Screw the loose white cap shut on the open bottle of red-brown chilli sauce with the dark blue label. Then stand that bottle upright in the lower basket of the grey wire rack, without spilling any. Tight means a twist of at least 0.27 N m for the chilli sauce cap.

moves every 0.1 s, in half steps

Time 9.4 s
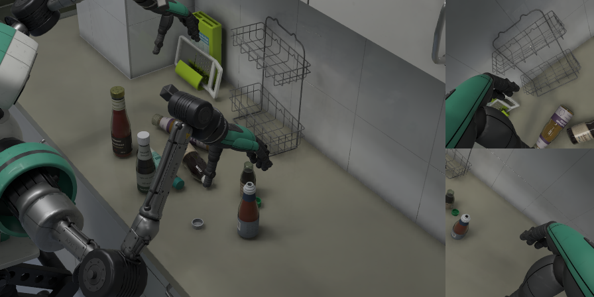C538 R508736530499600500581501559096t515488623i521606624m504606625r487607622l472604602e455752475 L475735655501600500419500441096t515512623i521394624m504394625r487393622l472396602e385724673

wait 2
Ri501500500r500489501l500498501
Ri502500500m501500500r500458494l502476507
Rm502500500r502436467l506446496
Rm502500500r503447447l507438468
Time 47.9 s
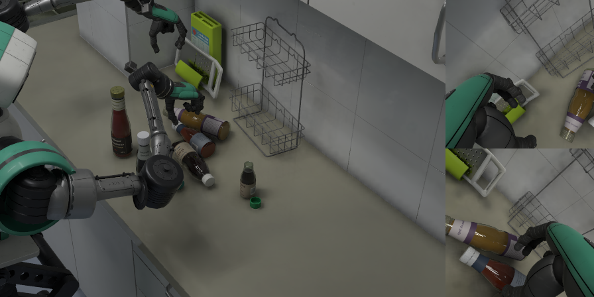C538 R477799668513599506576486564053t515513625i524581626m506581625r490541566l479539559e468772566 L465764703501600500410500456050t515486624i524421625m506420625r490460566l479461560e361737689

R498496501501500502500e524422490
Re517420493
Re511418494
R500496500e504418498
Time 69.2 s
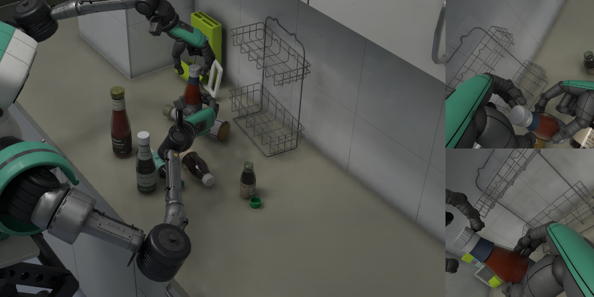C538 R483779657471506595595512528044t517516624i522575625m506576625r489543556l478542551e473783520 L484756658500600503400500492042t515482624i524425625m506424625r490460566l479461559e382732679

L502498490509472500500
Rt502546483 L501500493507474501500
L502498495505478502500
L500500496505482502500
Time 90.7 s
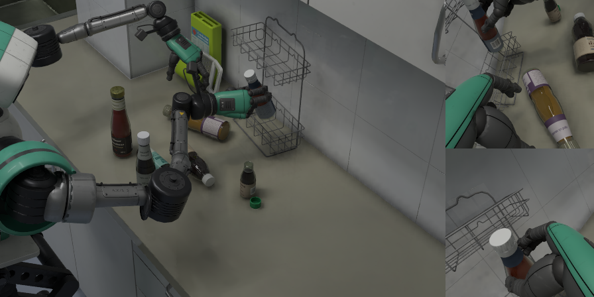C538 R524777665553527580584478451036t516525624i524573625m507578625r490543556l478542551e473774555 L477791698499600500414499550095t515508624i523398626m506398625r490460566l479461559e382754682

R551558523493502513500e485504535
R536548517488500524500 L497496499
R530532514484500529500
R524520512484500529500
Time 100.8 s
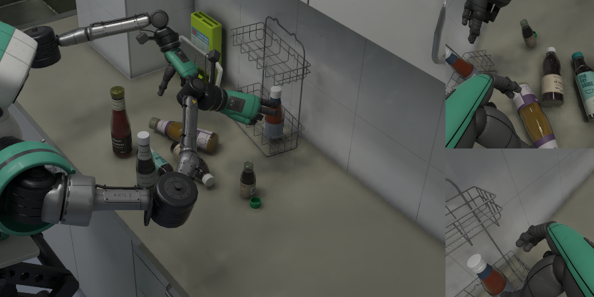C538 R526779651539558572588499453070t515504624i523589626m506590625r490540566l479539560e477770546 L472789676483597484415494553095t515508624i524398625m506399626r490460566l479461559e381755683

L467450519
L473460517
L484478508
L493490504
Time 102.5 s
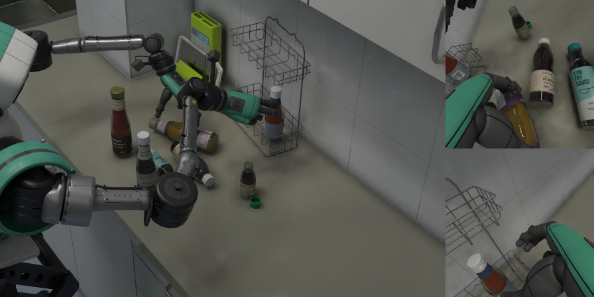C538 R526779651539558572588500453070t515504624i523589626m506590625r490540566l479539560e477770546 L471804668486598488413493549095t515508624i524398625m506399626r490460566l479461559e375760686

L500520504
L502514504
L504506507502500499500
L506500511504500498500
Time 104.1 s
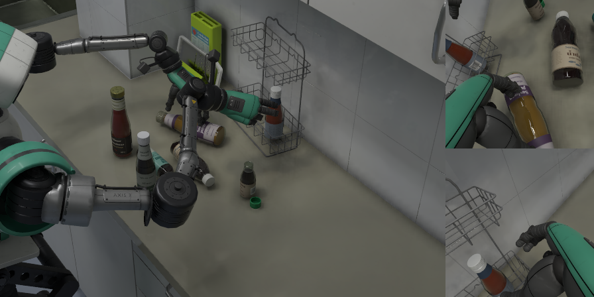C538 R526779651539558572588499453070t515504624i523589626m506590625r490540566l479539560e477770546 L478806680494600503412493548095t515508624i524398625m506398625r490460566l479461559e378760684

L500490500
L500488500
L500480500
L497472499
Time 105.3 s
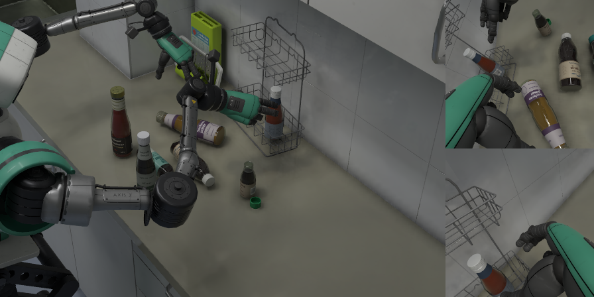C538 R526779651539558572588499453070t515504624i523589626m506590625r490540566l479539560e477770546 L471781684495600504412494548095t515508624i524398625m506398625r490460566l479461559e374750687

hold
hold
hold
hold
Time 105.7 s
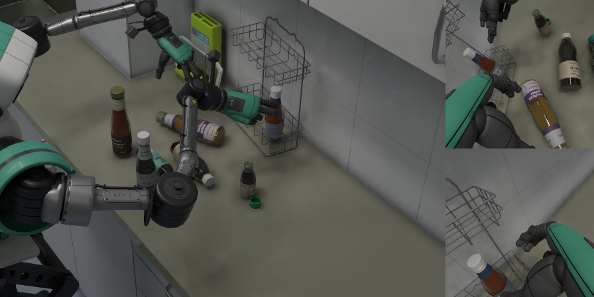C538 R526779651539558572588499453070t515504624i523589626m506590625r490540566l479539560e477770546 L471781684494600503412493548095t515508624i524398625m506398625r490460566l479461559e374750686

hold
hold
hold
hold
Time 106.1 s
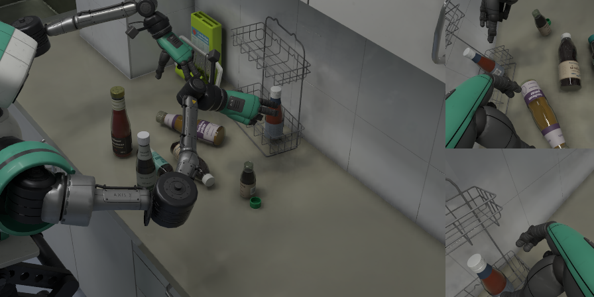C538 R526779651539558572588499453070t515504624i523589626m506590625r490540566l479539560e477770546 L471781684494600503412493548095t515508624i524398625m506398625r490460566l479461559e374750686

done
